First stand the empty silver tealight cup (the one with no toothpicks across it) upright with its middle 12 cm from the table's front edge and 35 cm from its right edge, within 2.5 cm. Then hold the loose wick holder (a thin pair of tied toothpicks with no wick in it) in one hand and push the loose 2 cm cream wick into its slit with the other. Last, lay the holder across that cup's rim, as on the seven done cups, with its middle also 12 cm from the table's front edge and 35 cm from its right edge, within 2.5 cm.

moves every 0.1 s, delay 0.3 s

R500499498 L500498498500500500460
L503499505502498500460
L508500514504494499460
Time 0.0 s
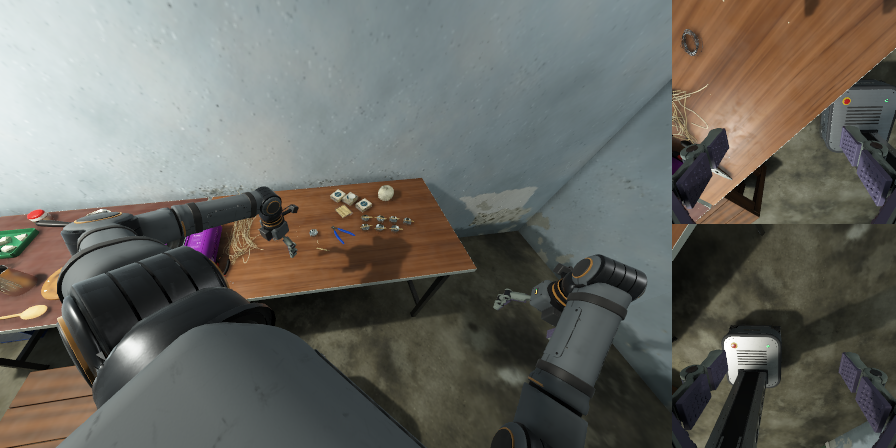C550 R616650295500600500580500440106e570620233 L451671363500600500580500440106e402584306

L514502527506490498500
L519503537508486497460
L523504543509484496461
L526504546510482496500
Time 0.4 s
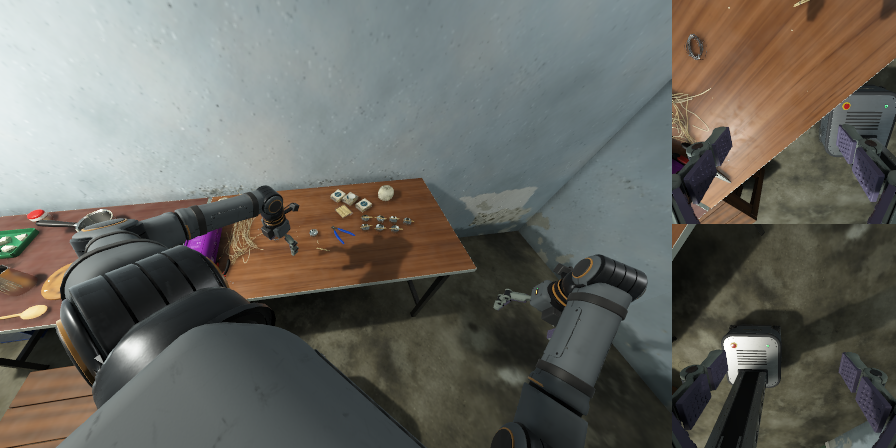C550 R616650295500600500580500440106e570620234 L453672367501600502582501443096e403587305

L526504547511482496500
L526504547511482497500
L524504546511482497500
L523503544510483497500
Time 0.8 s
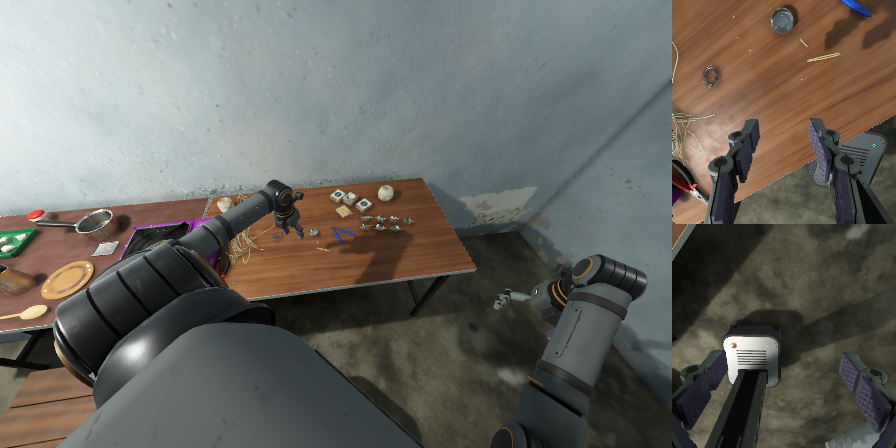C551 R616650295500600500580500440106e570620233 L460674382504599512592501461052e415603305

L520502539509485497500
L517501532508488498500
L512501520506492499500
L506500509
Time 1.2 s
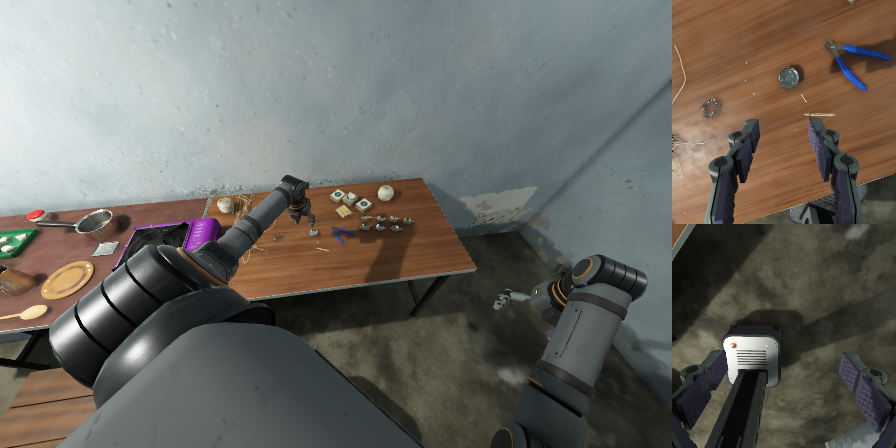C551 R615650295500600500580500440106e570620233 L469676399504597524598501481052e432611309

L501499502
hold
R500499499
hold
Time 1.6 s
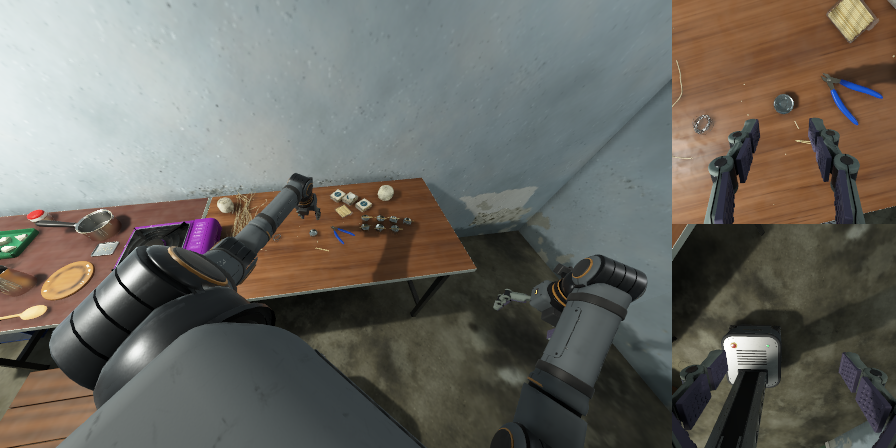C551 R615650295500600500580500440106e569620233 L472676406503595530600500490052e441613313

L500498499
hold
L500496498
hold
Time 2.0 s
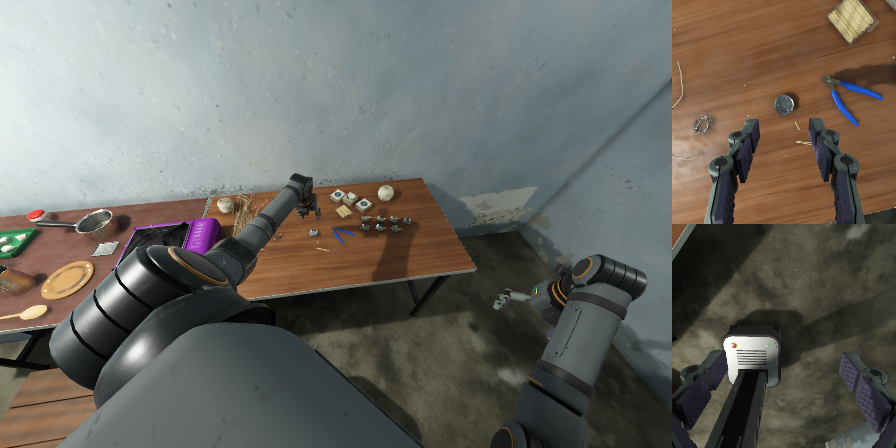C551 R615650295500600500580500440106e570620233 L472676406503595530600500490051e442613313

hold
hold
R500500498 L500499498
R500504498e501504501 L500503498e501505500
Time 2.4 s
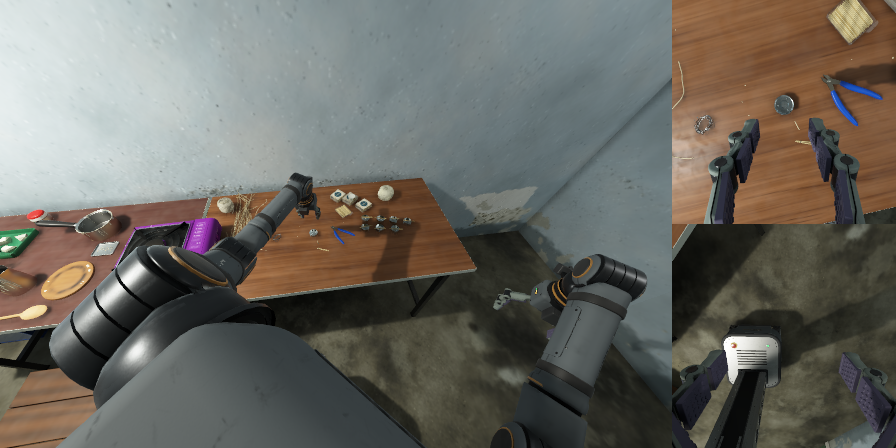C551 R615650295500600500580500440106e570620233 L472676406503595530600500491052e441613313

R500511498e501511501 L500510498e501512500
R500520498e501519501 L500520499e502520501
R500528499e500524500 L500527499e504525501
R500530499e500526500 L500530499e504527500
R500530499e500526500 L500528499e503527500
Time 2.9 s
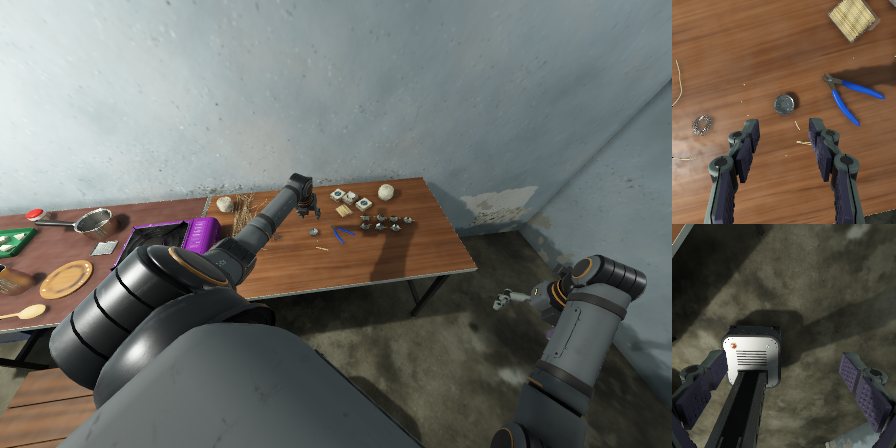C550 R615650295500600500580500440106e569619233 L472676406503595531600500490051e441612313

R500526499e501525501 L500525499e502526500
R500525498e501525501 L500524499e502526501
R500523498e502525501 L500522498e501526501
R500518498e502524502 L500518498e499525501
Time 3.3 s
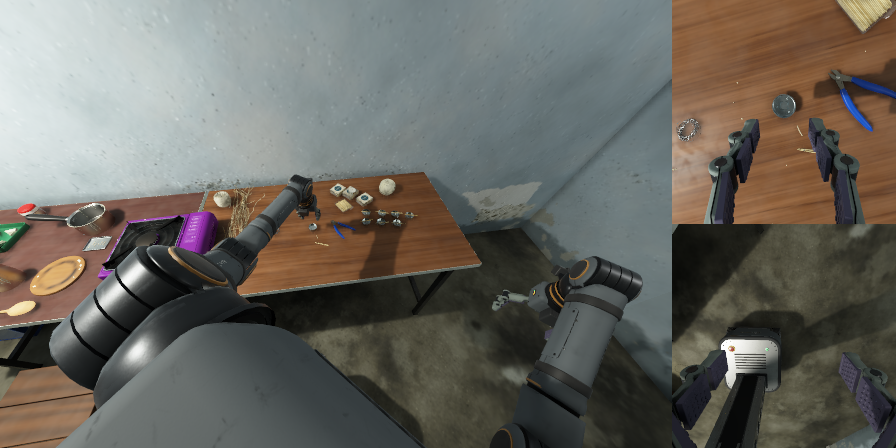C551 R615652295500600500580500440106e569619233 L472678406503595530600500490052e442612313

R500510499 Le499516501
L500502499
hold
hold
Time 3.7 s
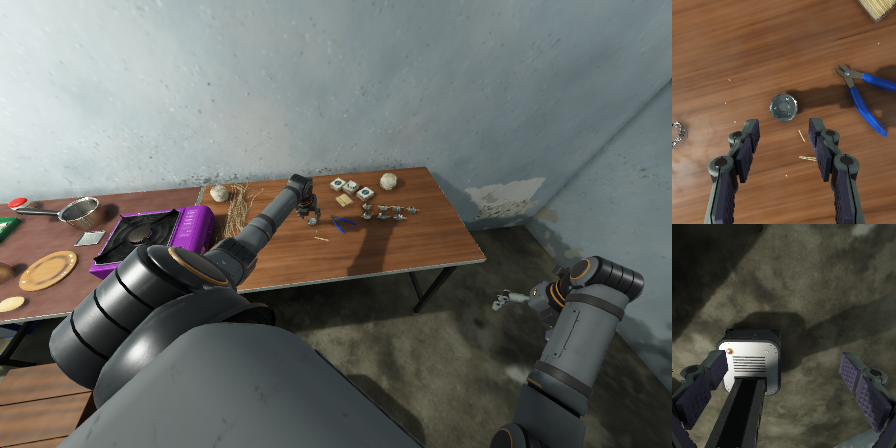C551 R615650295500600500580500440106e569619233 L472676406503595531600500491052e442612313

hold
hold
L500505500504500499500
L501512501507500499500
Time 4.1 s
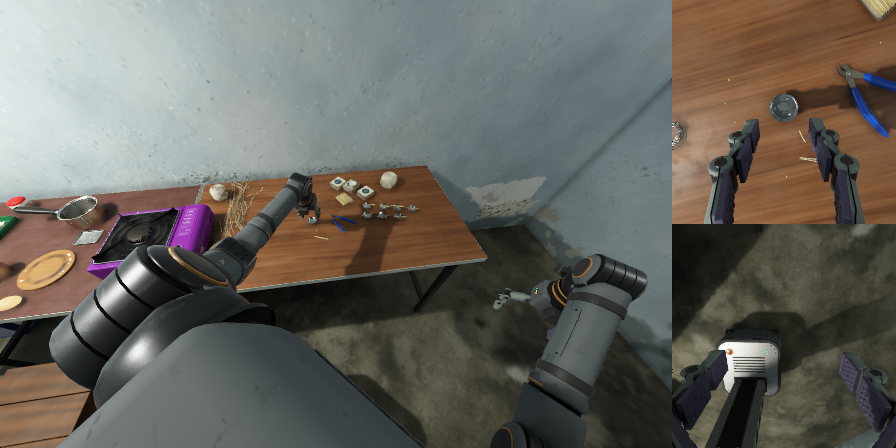C550 R615650295500600500580500440106e570620234 L472676406503595530600500490051e441612313

L501519502509499499500
L501521504508499499500
L501520506
L501518506503500500500
L501514505
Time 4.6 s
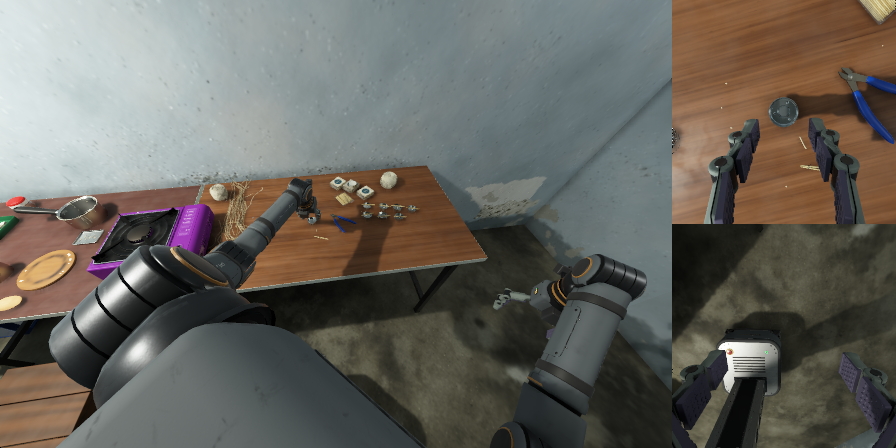C551 R615650295500600500580500440106e570620233 L473680407503593536600500491051e441614311

L500510503
L500505501
hold
L500499499
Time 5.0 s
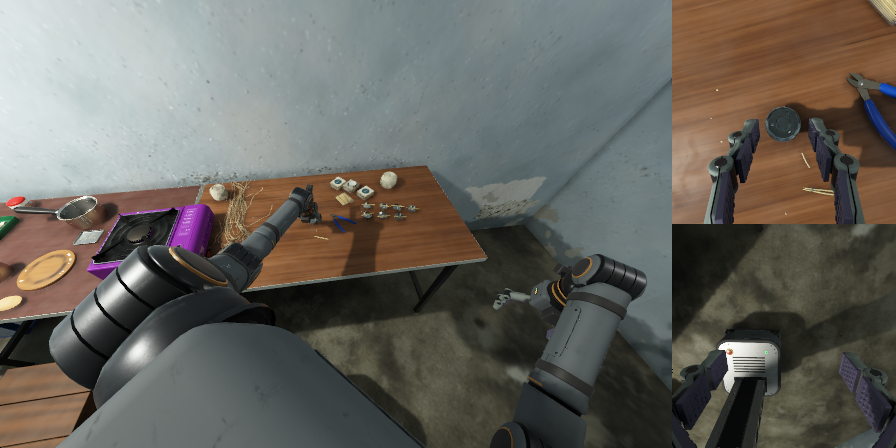C551 R615650295500600500580500440106e569620233 L473687409504591541600500491052e445615311

hold
hold
L500498499500500500483
hold
hold
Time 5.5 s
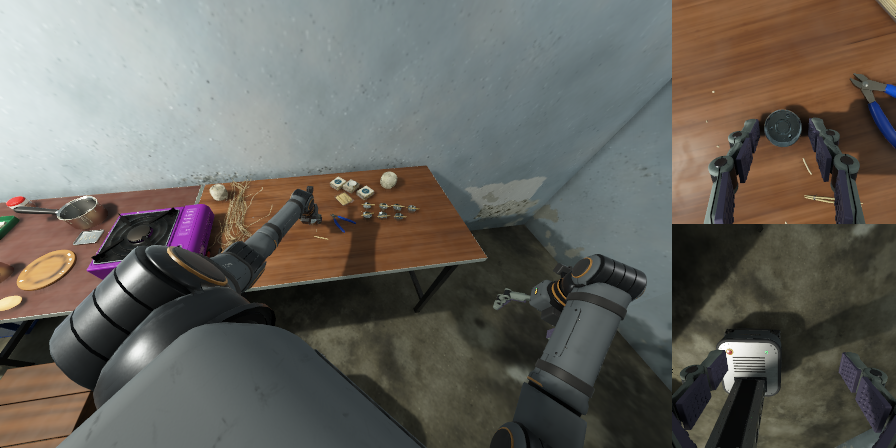C551 R615650295500600500580500440106e569620233 L473688410504591541600500491052e446615312

hold
hold
hold
L500497498
L501485498
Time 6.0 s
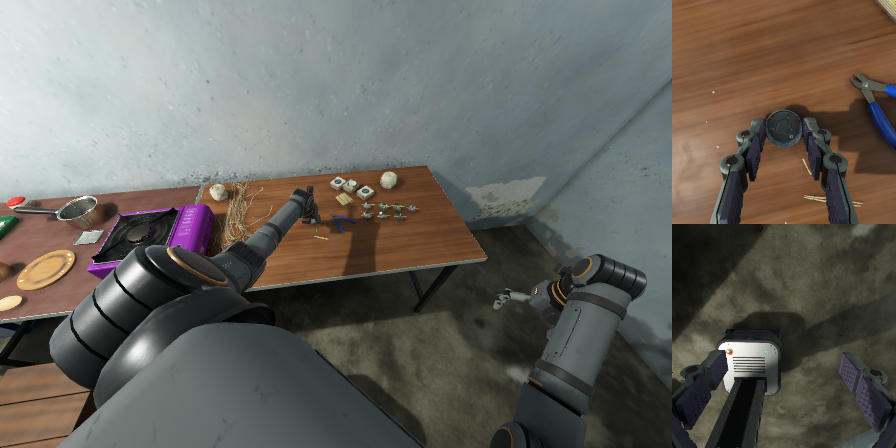C551 R615650295500600500580500440106e569620233 L473688410504591541600500491038e446615312

L504473497500501500500
L520467493500504500500
L537472487500508500500
L552482482500511500500
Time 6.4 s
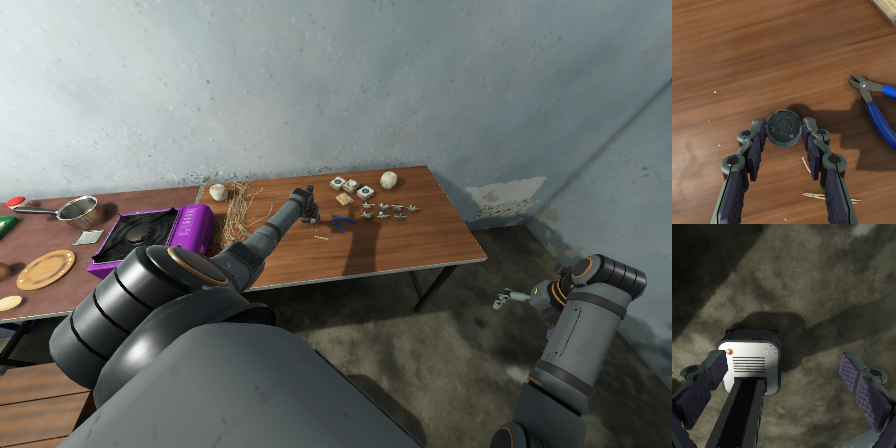C551 R615650295500600500580500440106e569620233 L473686410504591541600500491037e446615311

L559491479500512500500
L562497479500513500500
L563499479500513500500
L562499479500513499500
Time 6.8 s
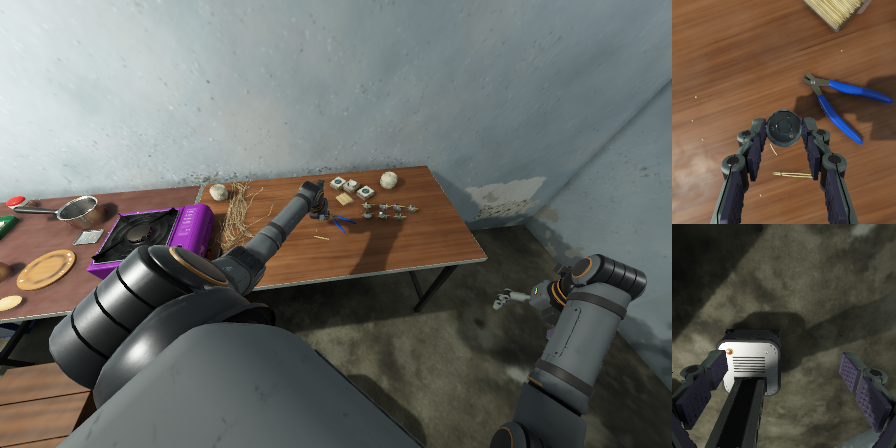C550 R615650295500600500580500440106e570620234 L486677406507591540598500482037e446616310

L562499478500513499500
L561499478500513499500
L562499479500513500500
L562498479500513500500
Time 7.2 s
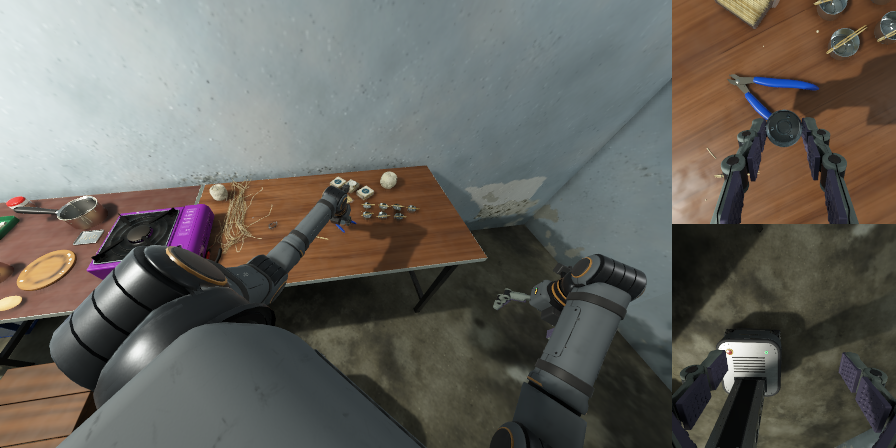C551 R615650295500600500580500440106e569620233 L508677399514591539594500466037e458620306

L562499479500513500500
L561498478500513500500
L559499479500512499500
L553504481500511499500
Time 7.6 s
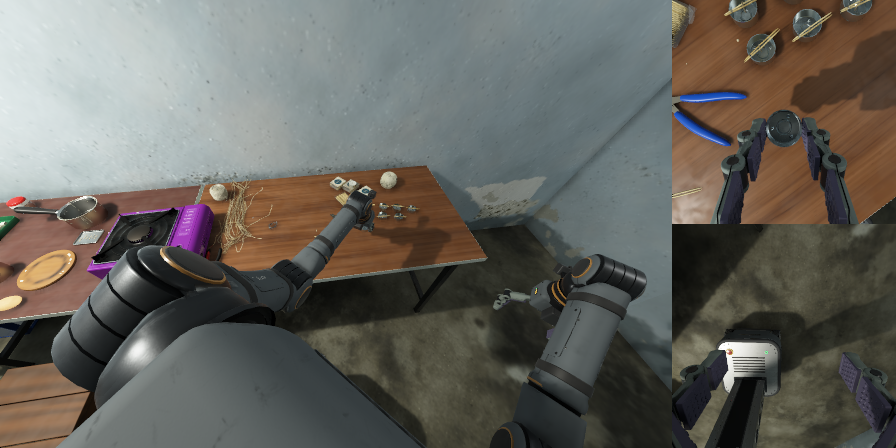C550 R615650295500600500580500440106e569620234 L530677392520591536587500452037e473620303

L544512484500509499500
L529520489500507500500
L516524493
L505522497
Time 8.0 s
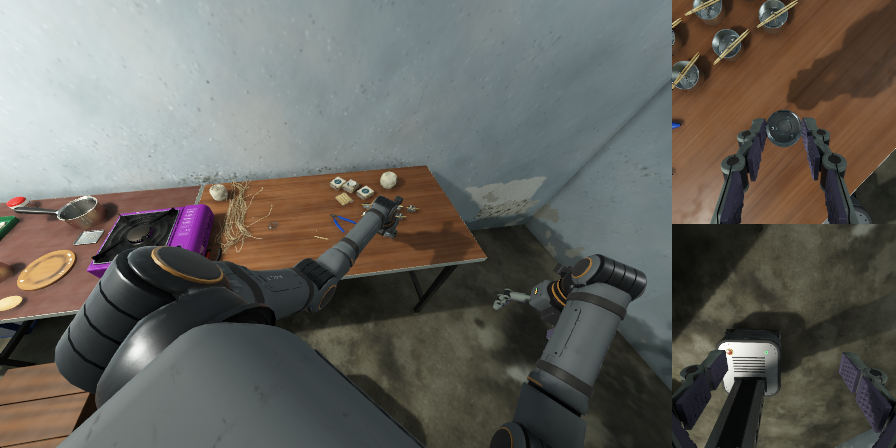C550 R615650295500600500580500440106e569620234 L551679385525591532579500439037e486617302

L500517499
L499509499
L498504499
R500499499
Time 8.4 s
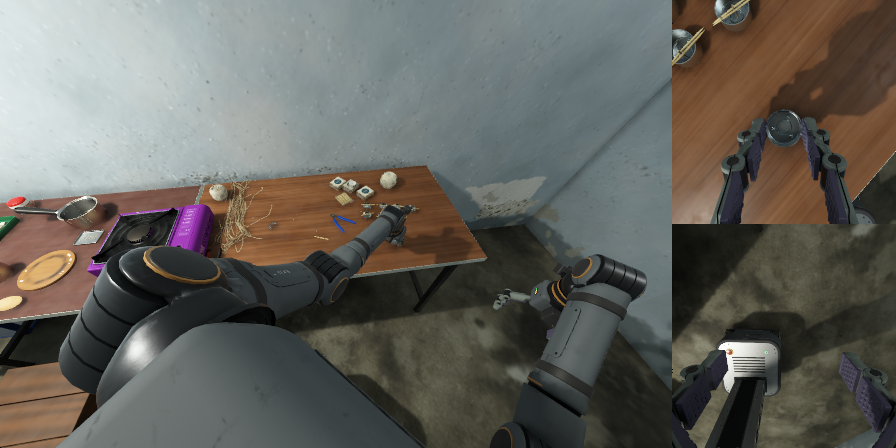C551 R615650295500600500580500440106e569620233 L557687383526591531577500436037e492612304

hold
hold
L498500499500500500513
hold
hold
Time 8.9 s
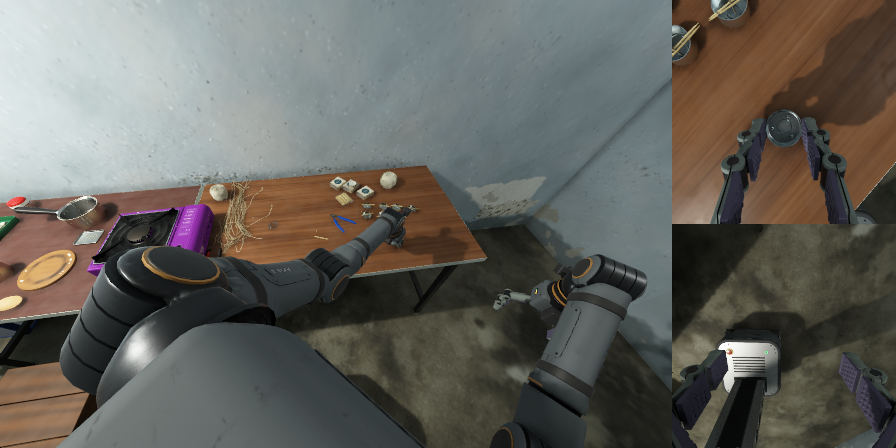C550 R615650295500600500580500440106e569620234 L558688383526591532577500436037e493611305

hold
hold
hold
L499496498
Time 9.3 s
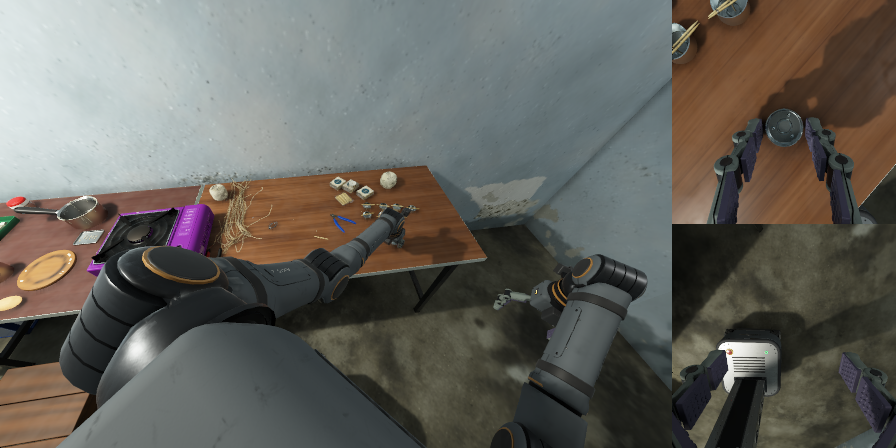C550 R615650295500600500580500440106e569620233 L557689383526591532577500436049e493611305

L499486498
L497474499
L488463501499498500500
L474462503498496501500
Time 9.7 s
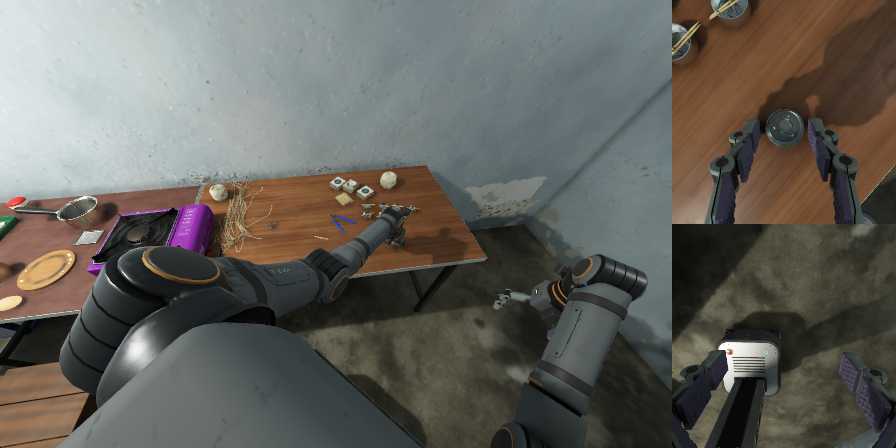C550 R615650295500600500580500440106e569620233 L557688383526591532577500436050e493612305

L458473506496492502500
L446488508495490502500
L440498510495489503500
L438501510495489503470
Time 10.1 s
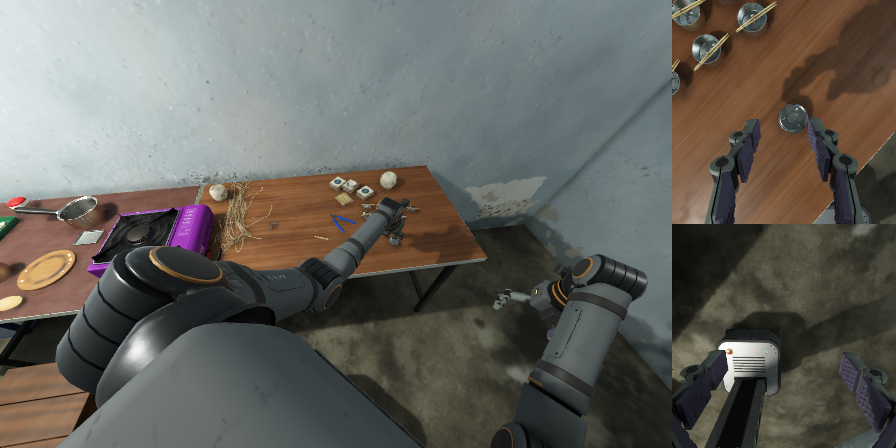C550 R615650295500600500580500440106e569620234 L552677384525592531578500438050e489616302

L438501510495489503500
L438501509494489503500
L439501509494489503500
L439501509494489503500
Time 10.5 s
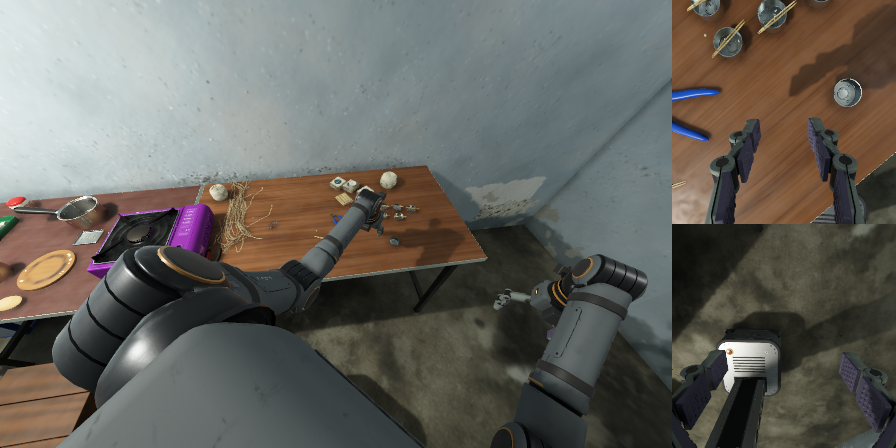C551 R615650295500600500580500440106e569620233 L532675387518594528586499449047e477620303

L439501509495488503500
L439501509495488503500
L442502508495489503500
L447506507495490503500
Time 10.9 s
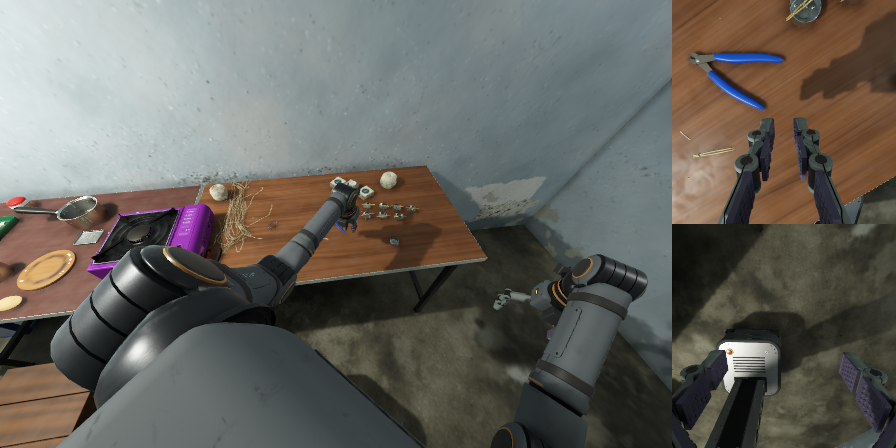C550 R615650295500600500580500440106e569620233 L510676390512597523592498461020e464620306

L461512505496493502500
L475516503498496501500
L489513501499498501500
hold
